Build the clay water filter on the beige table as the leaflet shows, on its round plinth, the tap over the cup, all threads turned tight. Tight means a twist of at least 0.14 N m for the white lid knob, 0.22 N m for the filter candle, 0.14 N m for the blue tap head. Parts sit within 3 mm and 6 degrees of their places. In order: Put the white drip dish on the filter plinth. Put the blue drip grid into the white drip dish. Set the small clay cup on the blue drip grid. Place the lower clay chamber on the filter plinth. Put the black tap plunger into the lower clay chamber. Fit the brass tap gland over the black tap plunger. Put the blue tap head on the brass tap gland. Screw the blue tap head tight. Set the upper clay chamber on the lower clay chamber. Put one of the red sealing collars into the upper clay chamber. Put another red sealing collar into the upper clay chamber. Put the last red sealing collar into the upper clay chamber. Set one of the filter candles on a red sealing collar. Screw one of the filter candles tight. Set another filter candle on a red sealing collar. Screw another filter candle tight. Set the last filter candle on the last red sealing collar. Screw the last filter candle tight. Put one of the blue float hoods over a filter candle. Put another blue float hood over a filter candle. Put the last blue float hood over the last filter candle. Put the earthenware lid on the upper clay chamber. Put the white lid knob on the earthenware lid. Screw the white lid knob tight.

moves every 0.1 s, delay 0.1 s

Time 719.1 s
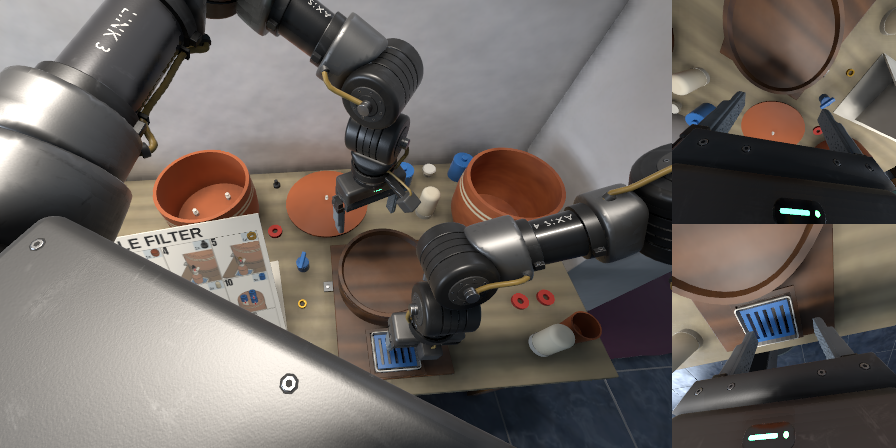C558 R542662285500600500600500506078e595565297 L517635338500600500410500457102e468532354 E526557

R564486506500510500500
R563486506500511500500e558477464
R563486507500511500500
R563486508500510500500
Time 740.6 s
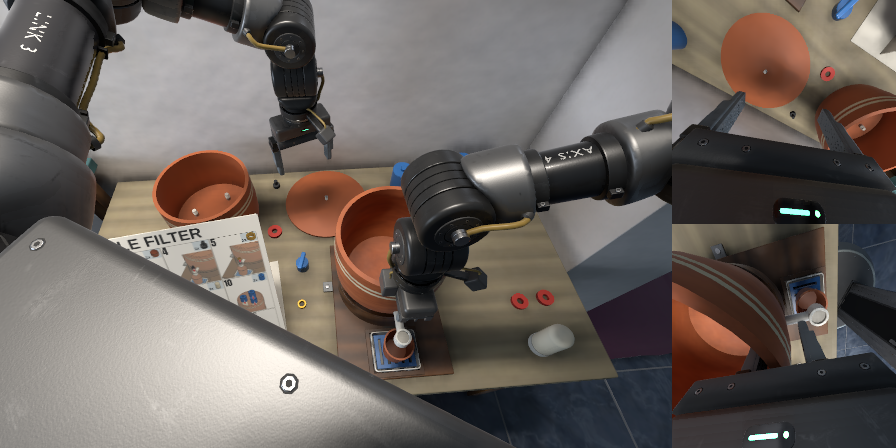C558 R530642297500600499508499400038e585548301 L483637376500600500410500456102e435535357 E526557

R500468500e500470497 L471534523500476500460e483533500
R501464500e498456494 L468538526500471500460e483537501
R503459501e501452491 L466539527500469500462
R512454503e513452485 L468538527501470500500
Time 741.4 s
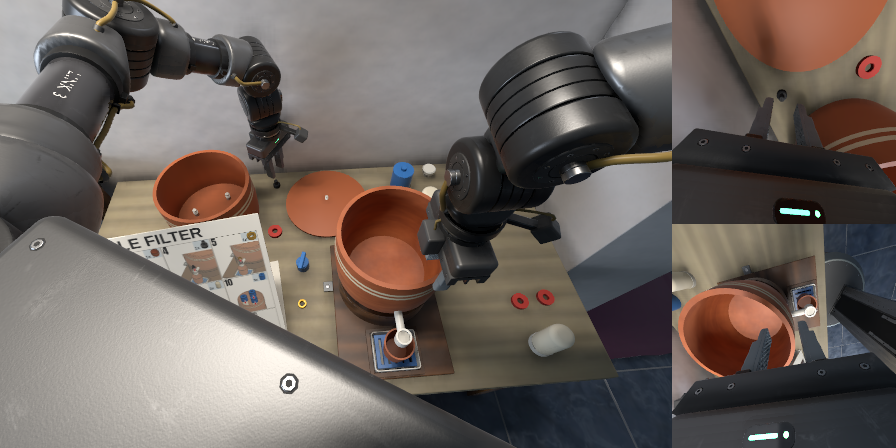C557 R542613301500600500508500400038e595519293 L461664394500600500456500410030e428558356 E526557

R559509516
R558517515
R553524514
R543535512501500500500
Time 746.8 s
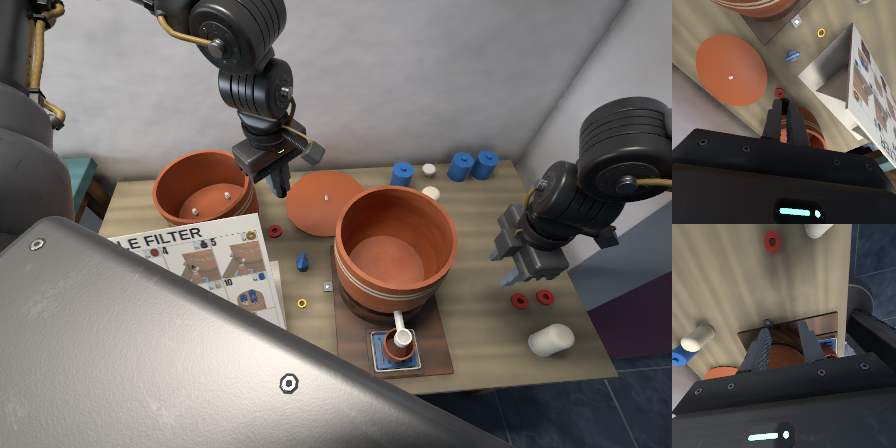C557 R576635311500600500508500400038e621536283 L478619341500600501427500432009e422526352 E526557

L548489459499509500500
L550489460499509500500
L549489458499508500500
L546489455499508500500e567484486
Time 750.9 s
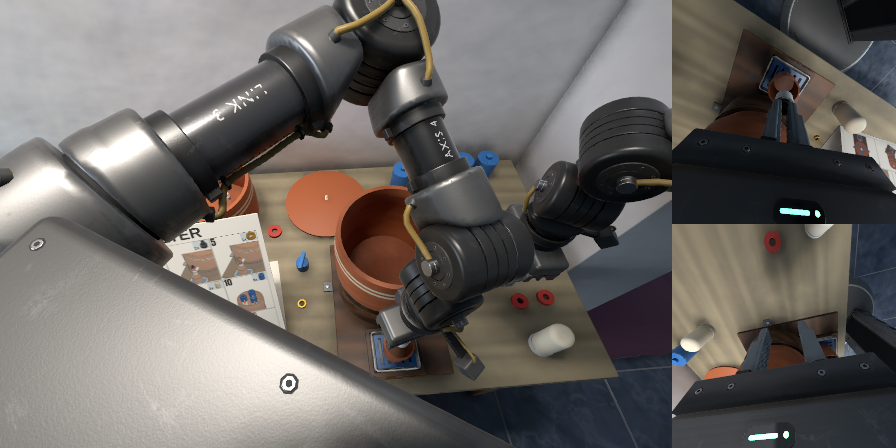C558 R576635311500600500508500400038e621536283 L532645284500600500406500465009e511545332 E526557

hold
hold
hold
hold
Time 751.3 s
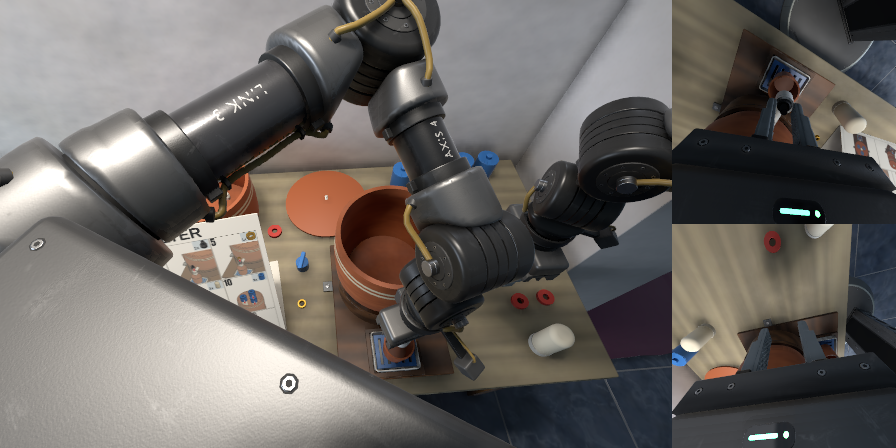C558 R576635310500600500508500400038e621536283 L532645284500600500406500465022e511545332 E526557

hold
L499489500
L500476501
L501461504
L502451508
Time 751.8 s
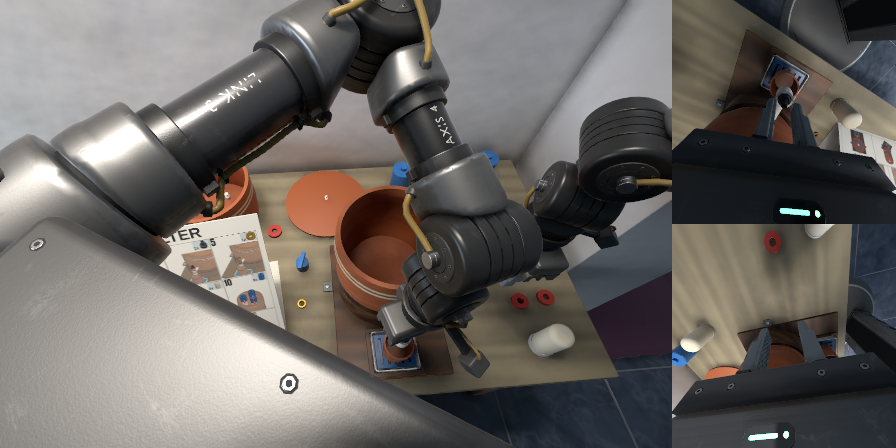C558 R576635310500600500508500400038e621536283 L532639284500600500406500465022e511541332 E526557

L503446517
L505447526
L508453536e466459511
L510458543
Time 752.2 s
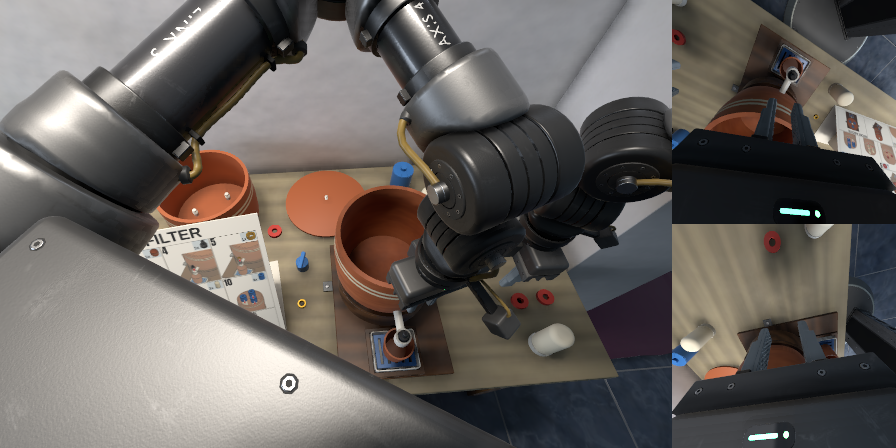C557 R576635311500600500508500400038e621536283 L534618292500600500406500465022e502524335 E526557

L511464548
L512467550
L512469553
L512469553501500500500
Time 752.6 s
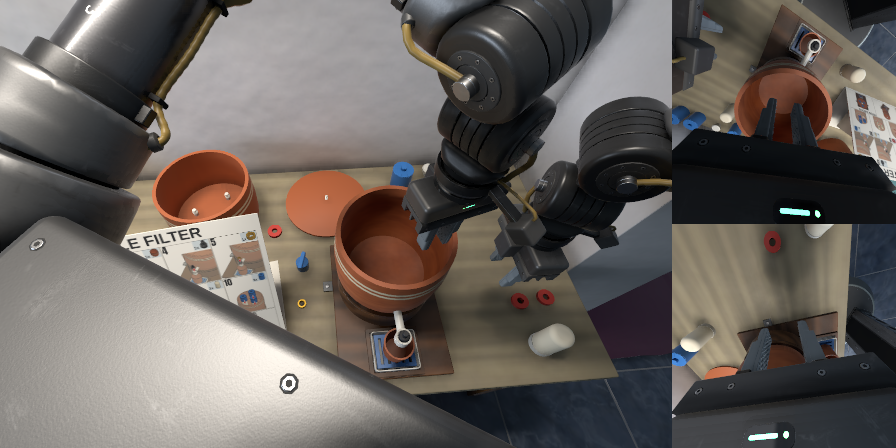C558 R576635310500600500508500400038e621536283 L538603311500600499406500465022e489513339 E526557

L512469552
L512469551e491482494
L511470550e496482491
L511472548e502478485
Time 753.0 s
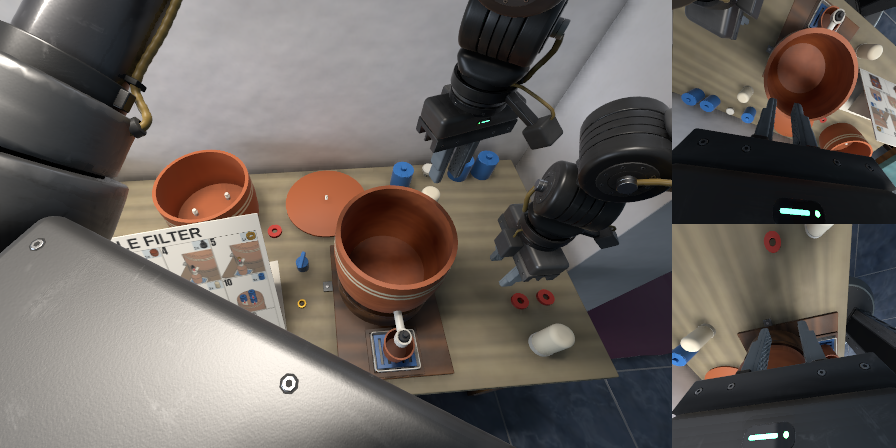C558 R576635310500600500508500400038e621536283 L543591332500600500406500465022e483506339 E526557

L509477539e505482486
R500499499 L506483527
R497494494 L503492513
R494487487 L501497505
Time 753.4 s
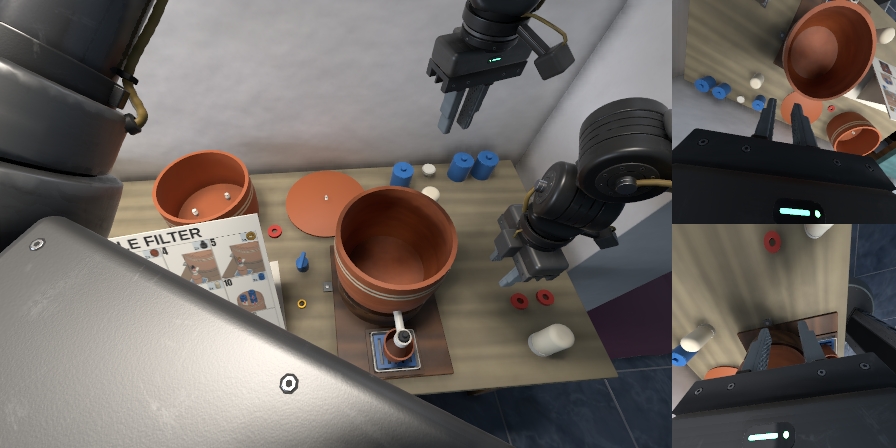C557 R576635310500600500508500400038e621536283 L545583346500600500406500465022e484500334 E526557

R489479479
R486474472
R485471470
R486472471
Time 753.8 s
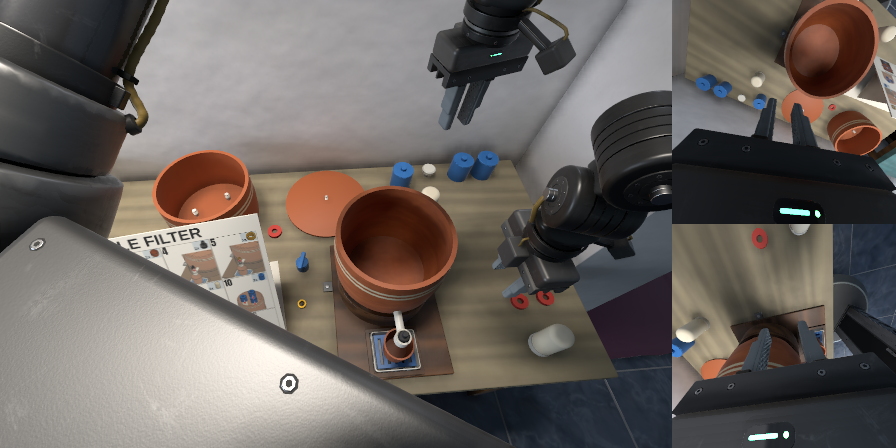C558 R571626301500600500508500400038e622531281 L546583347500600500406500465022e485500334 E526557

R489478477
R492484483
R496492491
R498497497
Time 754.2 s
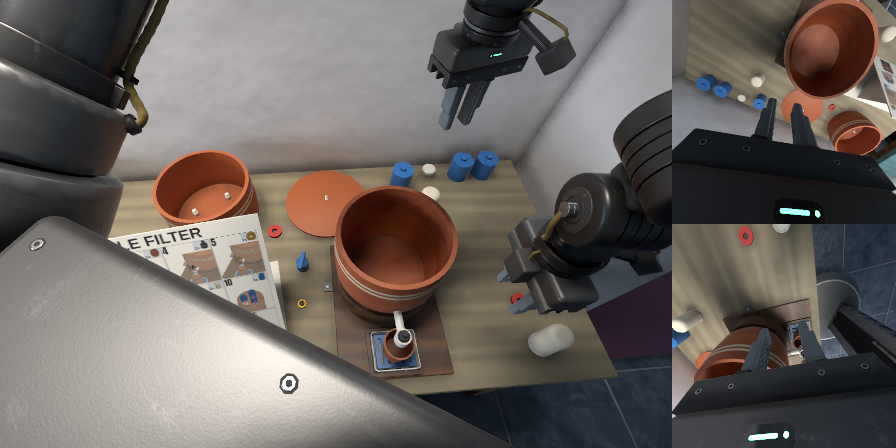C557 R568618293500600500508500400038e621524279 L546583347500600500406500465022e485500334 E526557

hold
hold
B499500500
L500500500 B490500500
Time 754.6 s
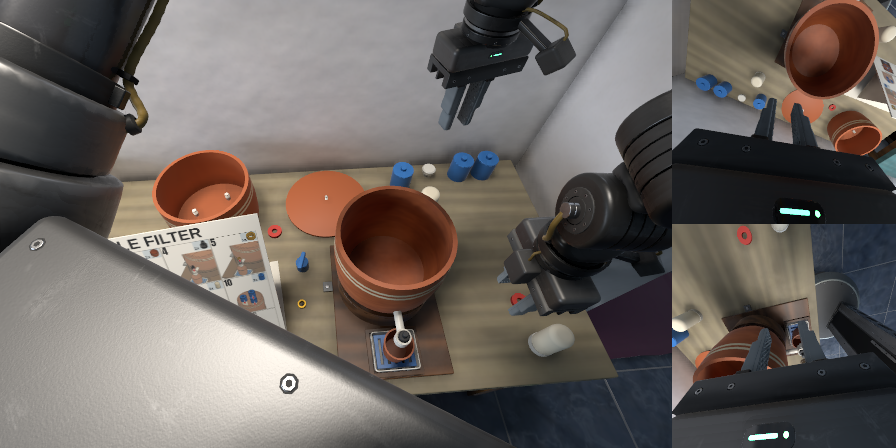C558 R567618293500600500508500400038e621523279 L546583346500600500406500465022e485500334 E526557

B475500500
B462500500
B457500500
B461500500
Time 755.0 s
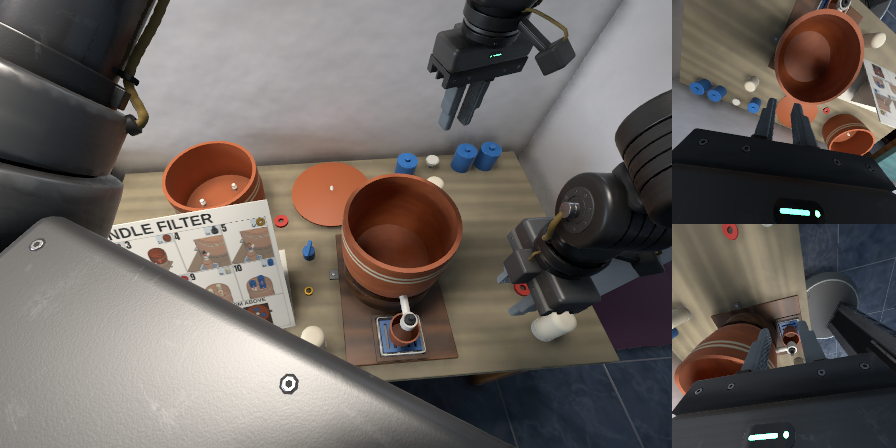C558 R567618292500600499508500400038e621523280 L545583346500600500406500465022e485500334 E526557

B474500500
B490500503
B500500516
B502500534
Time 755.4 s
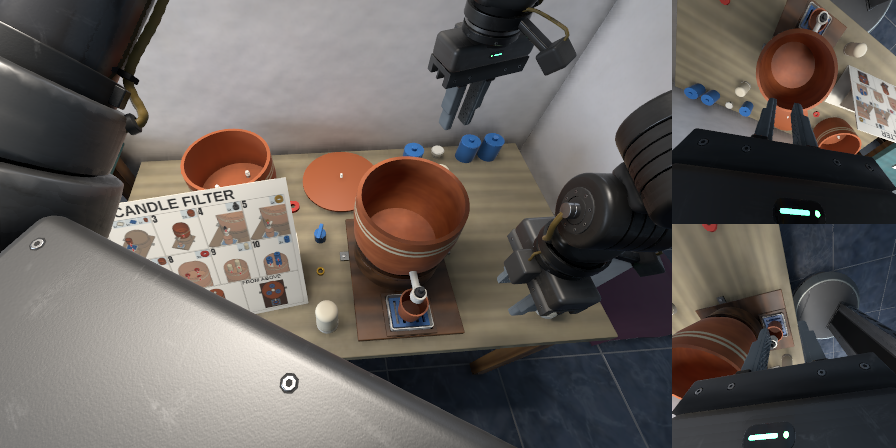C557 R567618293500600501508501400038e621523280 L546582347500600501406500465022e486500335 E526557

R498500501 L497500501 B501500548
B500500551
B499500543
B500500526
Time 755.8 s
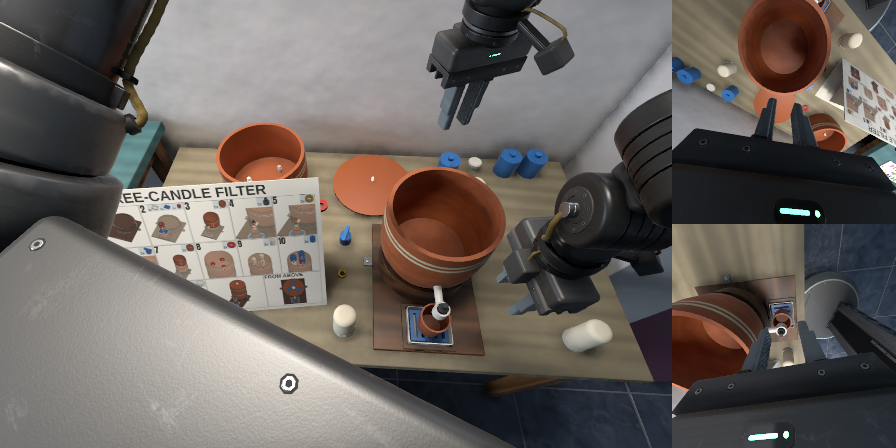C557 R567618293500600500508500400038e623523278 L546583347500600500406500465022e488500334 E526557

R504501500
L505501499
hold
hold
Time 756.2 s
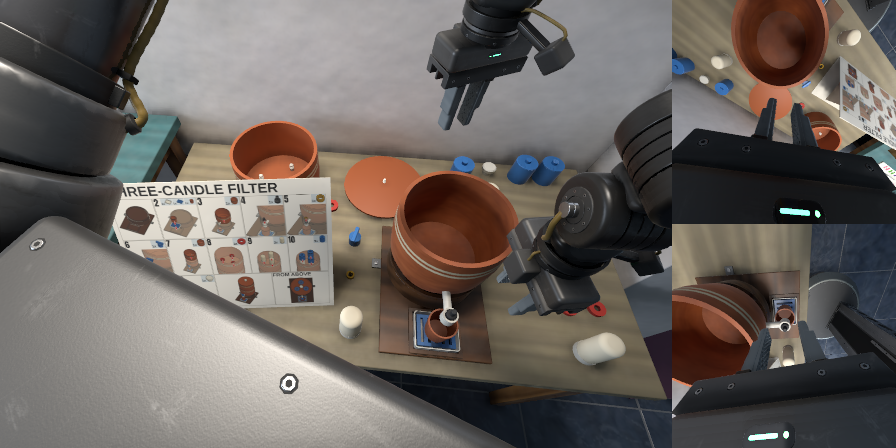C558 R567618293500600500508500400038e620523279 L545583346500600500406500465022e484500334 E526557

hold
hold
hold
hold
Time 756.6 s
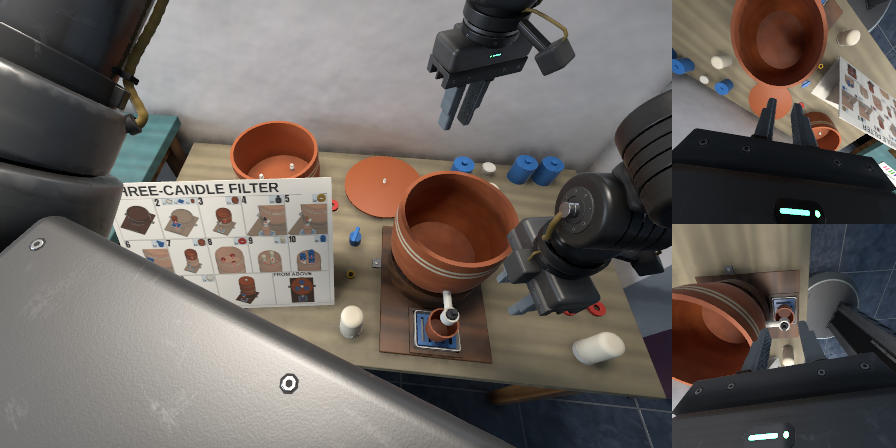C558 R567618293500600500508500400038e621523279 L546583347500600500406500465022e485500334 E526557

hold
hold
hold
E494500
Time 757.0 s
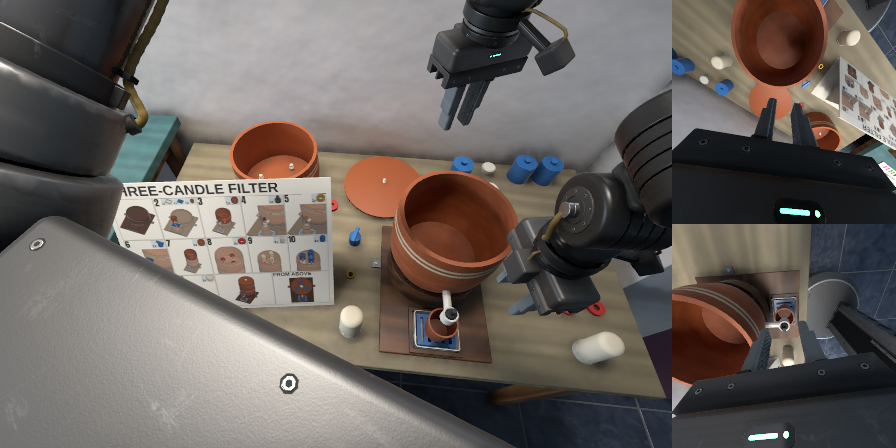C557 R567618293500600500508500400038e621523279 L546583347500600500406500465022e485500334 E526557

E471500
E440500
E410500
E396500
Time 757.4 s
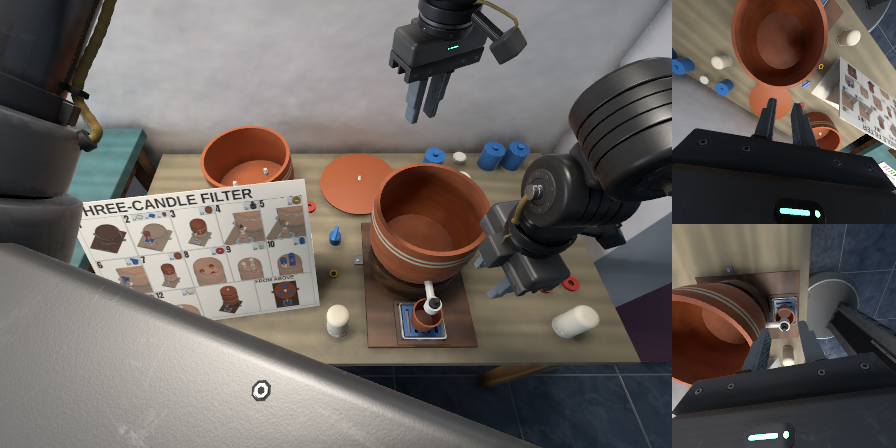C558 R557618302500600500523500403038e612523297 L528583352500600500412500452022e470500330 E517557

E402500
E427500
hold
hold
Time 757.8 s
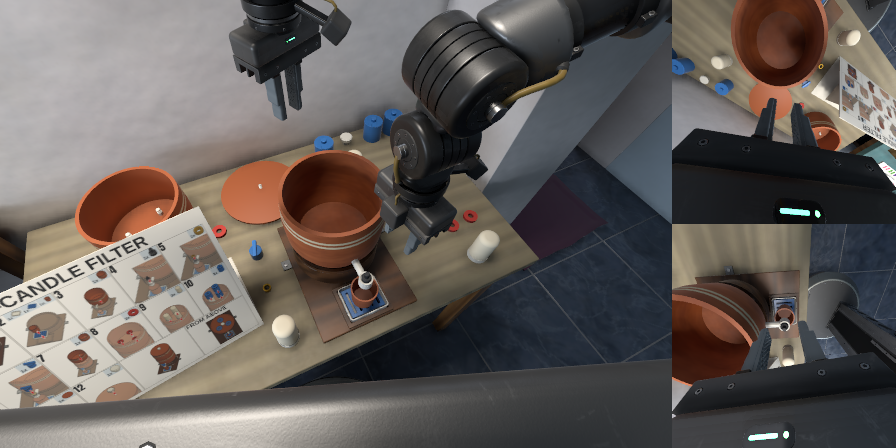C558 R526618317500600500558500419038e579523333 L480583352500600500437500422022e435500310 E495557

hold
hold
hold
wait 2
R490503492500498500500
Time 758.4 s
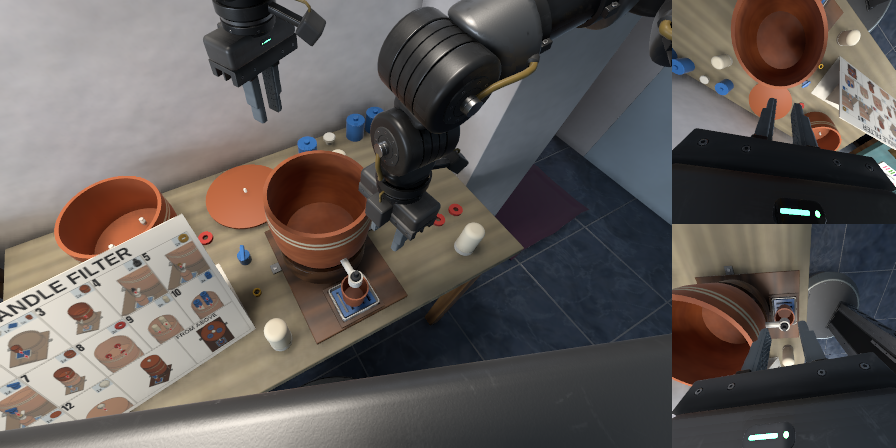C558 R523618318500600500561500421038e575523336 L476583351500600500440500420022e432500307 E493557

R479507483501495501500
R466511475502485503500
R456513471504475504500
R450515471506467505500
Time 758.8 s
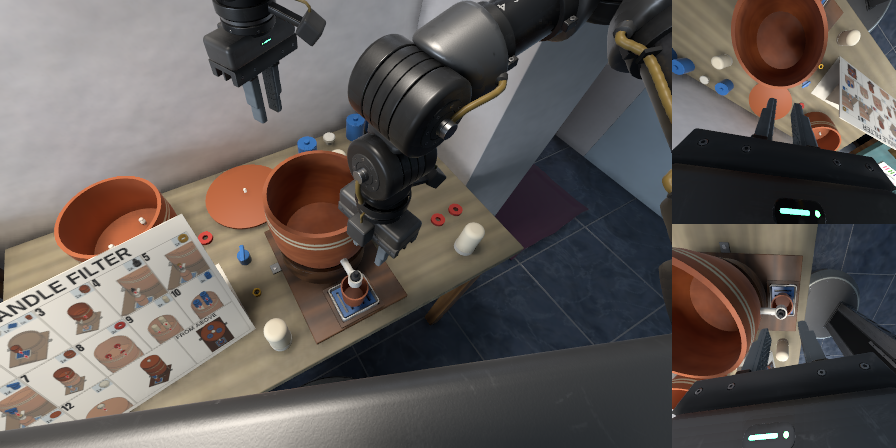C558 R514621311497600502572503430038e566525337 L476583351500600500440500420022e432500307 E493557

R448516474507464506500
R446517481508463506500e445516492
R445517489509462505500
R445517500510463504500
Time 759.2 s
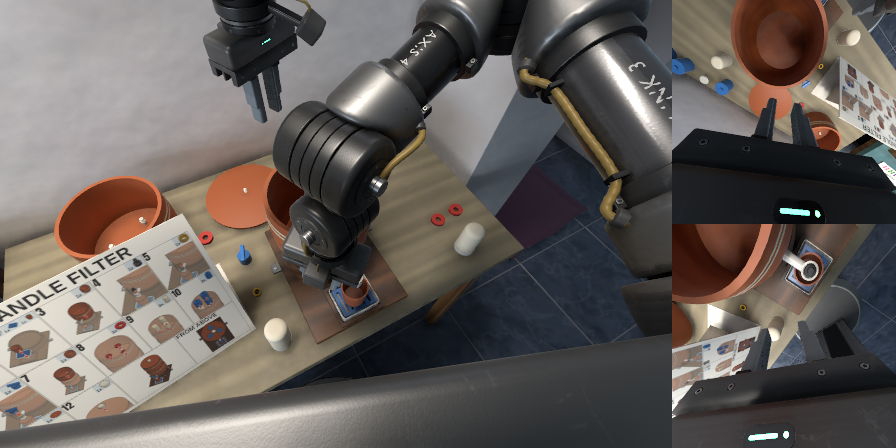C558 R493628302488599508595514473038e542532335 L476583351500600500440500420022e432500307 E493557

R447516509511465504500
R456513516510470503500
R464512520509473502500
R467517524510473502500
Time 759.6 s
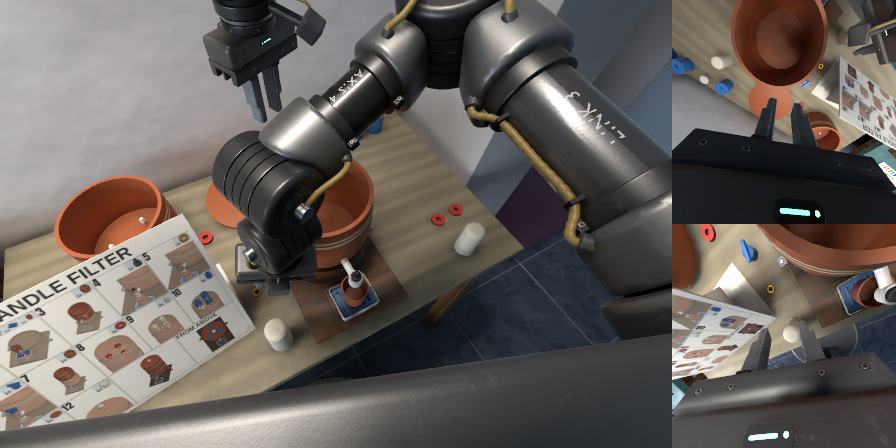C558 R473634305479597513596518520038e529539332 L476583351500600500440500420022e432500307 E493557

R467526526513469502500e492519498
R470537525515466502500e491525498
R475545521516466501500e496538500
R483552515515469500500e505557500
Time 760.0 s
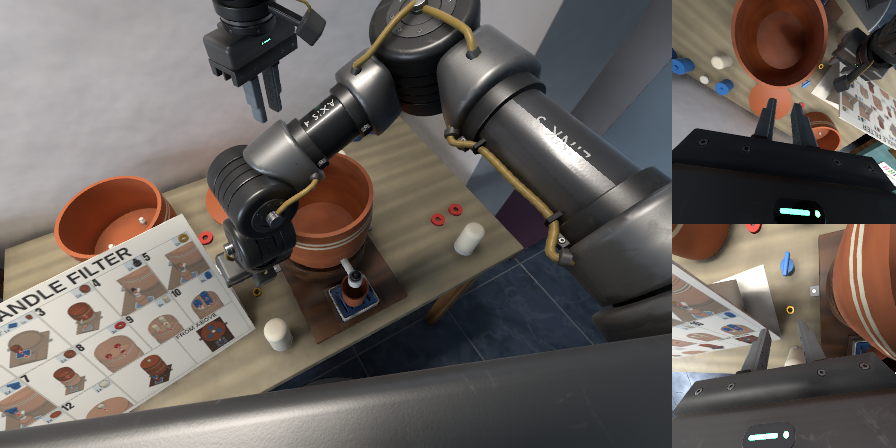C557 R461645313470594519578513562038e525546331 L476583351500600500440500420022e432500307 E493557

R490555510514473500500e514567500
R497547506510482500500e517559498
R501536503505491500500e513541497
R502519501
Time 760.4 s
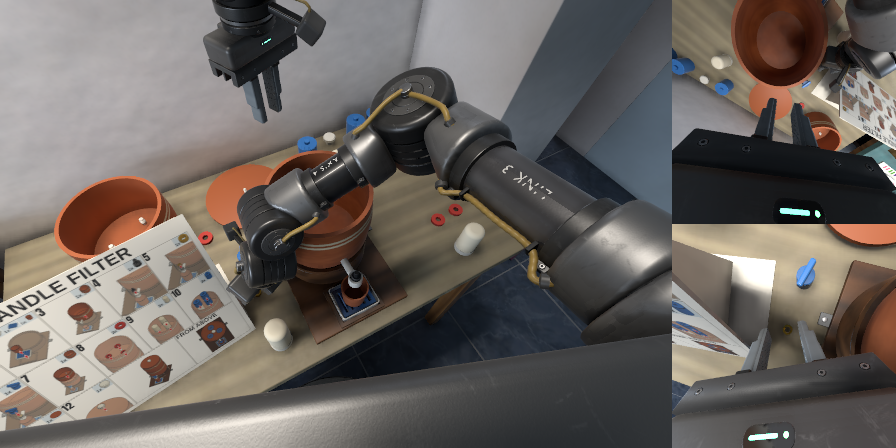C558 R456665316464590523554501584038e527569330 L476583351500600500440500420022e432500307 E493557

R501508501
hold
hold
hold
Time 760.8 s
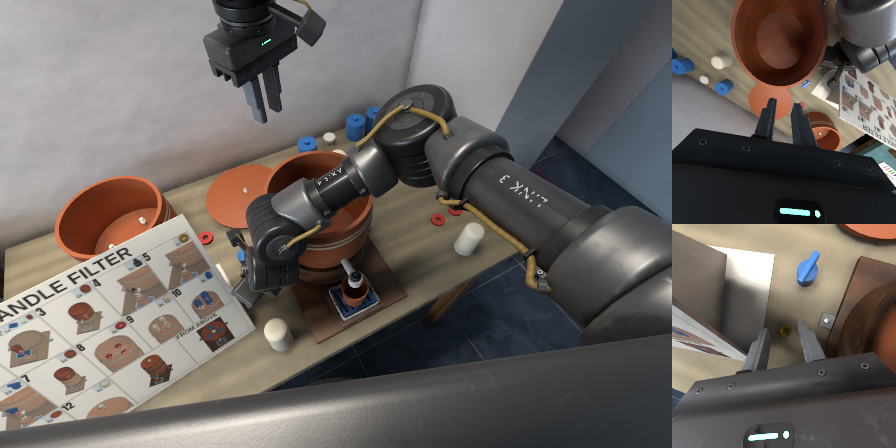C557 R456668317463590523553500585038e529574329 L476583351500600500440500420022e432500307 E493557

hold
R500499500501500500500
hold
hold
hold
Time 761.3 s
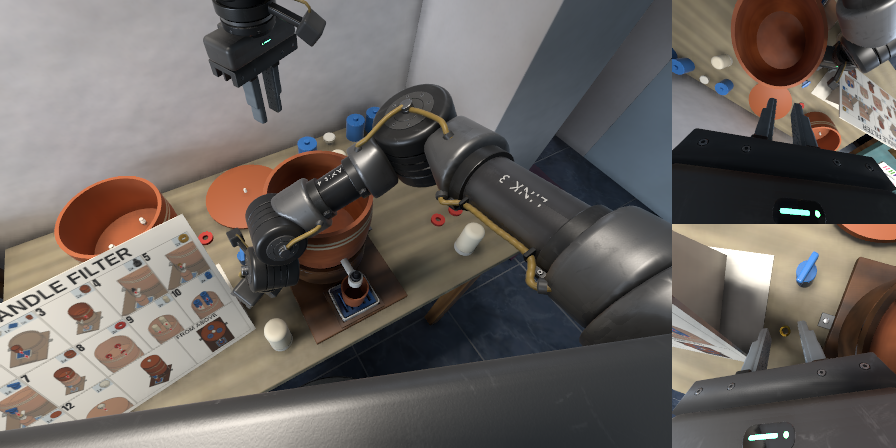C558 R456668317463590523553500585038e529574329 L476583351500600500440500420022e432500307 E493557

R501509499
R500518498e504519496
R500523498e509527495
R500521498e508524495
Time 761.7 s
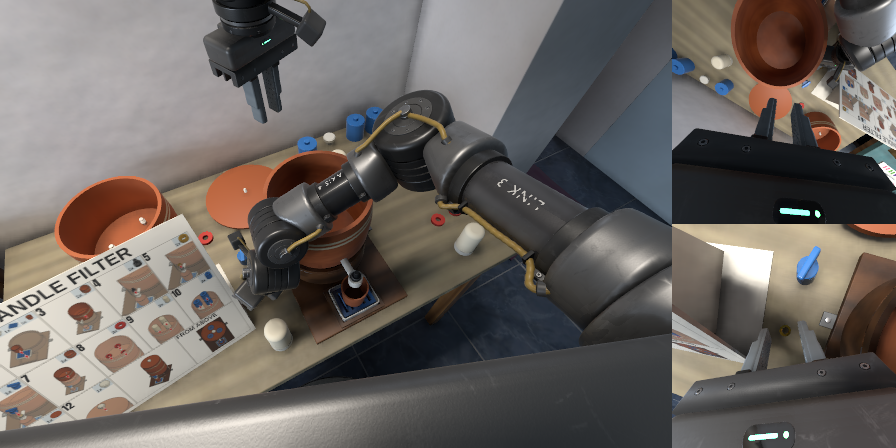C557 R456671316463590523553500585038e529577329 L476583351500600500440500420022e432500307 E493557

R501517499
R500514499
R500508500
hold
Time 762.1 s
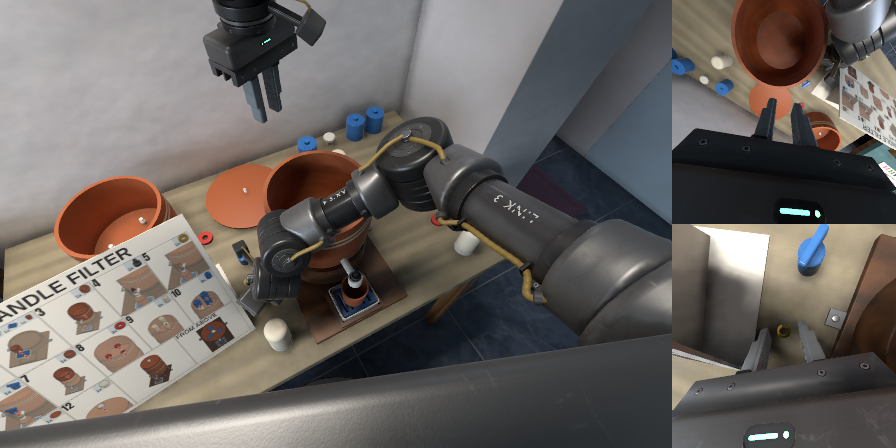C558 R457678316463590523553499585038e531585327 L476583351500600500440500420022e432500307 E493557

R500500500499500501500
R500500500499500500475
R500500500500500500500
hold
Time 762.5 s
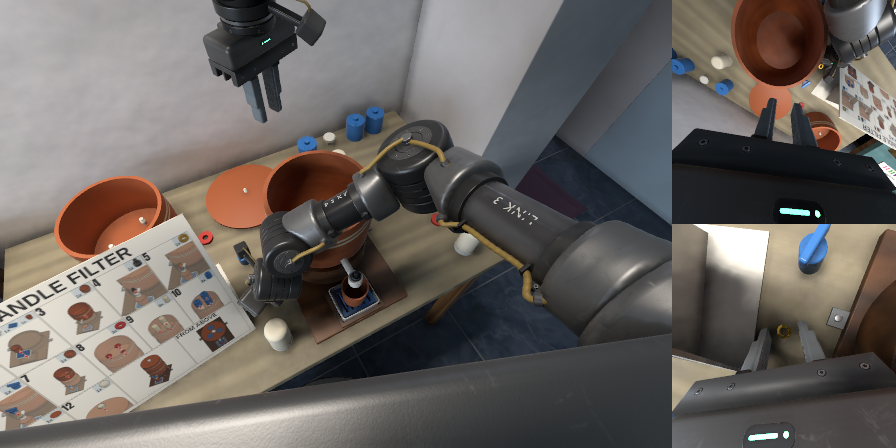C558 R456679316463590523553501585038e531585326 L476583351500600500440500420022e432500307 E493557

hold
hold
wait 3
R500496500
R500490500
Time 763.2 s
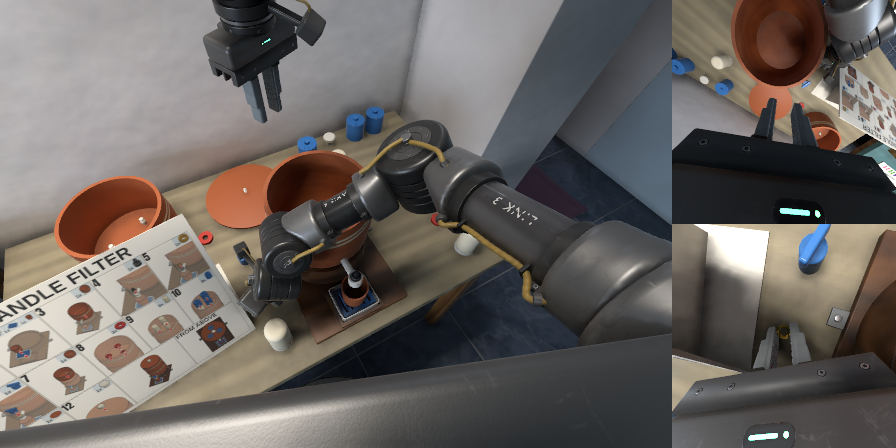C558 R456679316463590523553500585017e531585326 L476583351500600500440500420022e432500307 E493557

R501479500
R502467498
R506455494
R511448488
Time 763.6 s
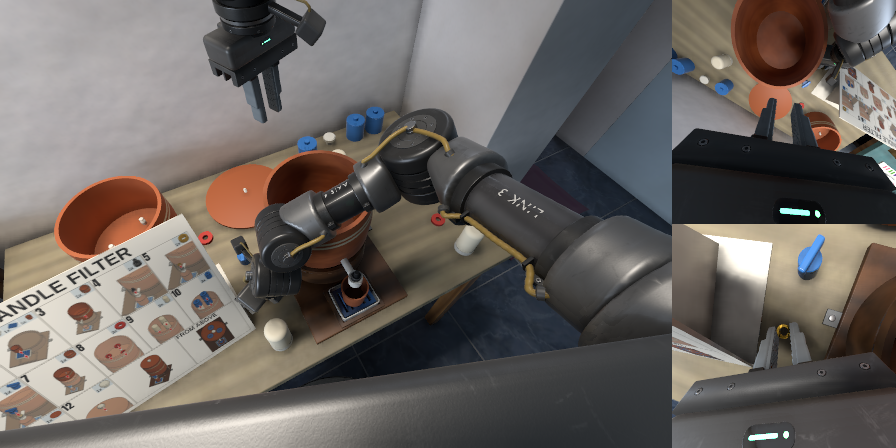C558 R457672316463590523553500585017e532581328 L476583351500600500440500420022e432500307 E493557

R520451480e501465510
R529460472500499499500e500469508
R538471471500496499500e507476508
R544477477500493499500e518482510
